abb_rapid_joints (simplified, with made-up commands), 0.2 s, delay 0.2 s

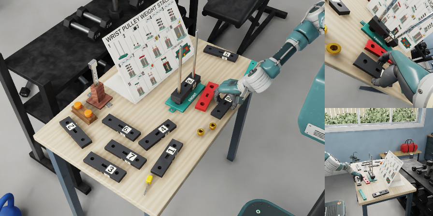R joints 51 58 -102 119 4 -65 92, 414 -184 16, 2 -9 -100, 100 -1 2, 48, tips 15 13 125, 24 76 125, 6 76 126, -10 40 66, -22 39 59. Torso joints 727. Base. Camera 53 785 1108, 38 -55 -75, -82 -57 0
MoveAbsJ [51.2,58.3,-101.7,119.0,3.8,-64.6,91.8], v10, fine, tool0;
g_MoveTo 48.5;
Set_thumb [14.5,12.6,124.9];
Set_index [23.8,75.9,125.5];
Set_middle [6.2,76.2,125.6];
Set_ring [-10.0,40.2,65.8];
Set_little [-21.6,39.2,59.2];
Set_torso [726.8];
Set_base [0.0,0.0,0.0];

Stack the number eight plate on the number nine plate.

MoveAbsJ [51.0,58.2,-101.7,118.8,3.4,-64.5,92.0], v10, fine, tool0;
g_MoveTo 28.9;
Set_thumb [16.0,31.7,121.8];
Set_index [23.4,70.0,124.5];
Set_middle [6.3,69.3,123.8];
Set_ring [-10.0,40.3,65.7];
Set_little [-21.0,39.2,58.3];
Set_base [0.2,-0.2,0.0];
